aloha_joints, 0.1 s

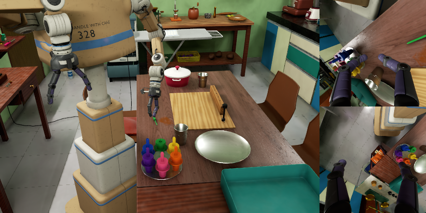R joints 116 43 -101 128 -83 19 84, 309 -268 462, 0 0 -100, 0 100 0, 126, tips 0 -74 146, 0 74 147. L joints -30 43 -29 108 -17 -24 -2, 164 226 116, 32 -43 -85, -30 80 -52, 26, tips 0 22 146, 0 -21 147. Torso joints 717. Base. Camera 1178 -628 882, -65 59 -48, 68 74 -2
[-0.529, 0.759, -0.508, 1.885, -0.305, -0.418, -0.027, 0.21, 0.000, 0.022, 0.146, 0.000, -0.021, 0.147, 2.026, 0.750, -1.770, 2.236, -1.457, 0.331, 1.473, 1.00, 0.000, -0.074, 0.146, 0.000, 0.074, 0.147, 0.717, 0.000, 0.000, 0.000]

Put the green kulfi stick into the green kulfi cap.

[-0.576, 0.781, -0.539, 1.869, -0.200, -0.402, -0.237, 0.21, 0.000, 0.022, 0.146, 0.000, -0.022, 0.147, 2.026, 0.750, -1.770, 2.236, -1.457, 0.331, 1.473, 1.00, 0.000, -0.074, 0.146, 0.000, 0.074, 0.147, 0.717, 0.000, 0.000, 0.000]
